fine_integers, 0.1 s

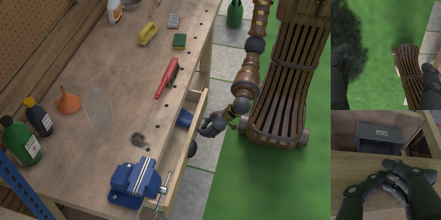R 624 -359 51, 22 -63 -75, 95 31 1, 0, tips 0 -8 145, 23 2 146, 0 7 148, -23 -2 143. L 436 373 453, 0 0 -100, 0 -100 0, 126, tips 0 76 145, 23 -74 147, 0 -74 147, -23 -74 147. Camera 1517 -176 1350, -58 -23 -78, -32 95 -5
62432,-35868,5074,14628,20164,-5418,0,0,-796,14486,2303,227,14617,0,652,14755,-2303,-164,14344,43552,37254,45311,31392,-2,-1,12610,0,7575,14486,2303,-7409,14653,0,-7409,14653,-2303,-7409,14653

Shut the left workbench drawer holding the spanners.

62640,-39539,4717,13786,19209,-6136,0,0,-558,14400,2303,161,14585,0,283,14601,-2303,149,14588,43576,37005,45377,31416,-7,-5,12610,0,7575,14485,2303,-7410,14652,0,-7410,14652,-2303,-7410,14652
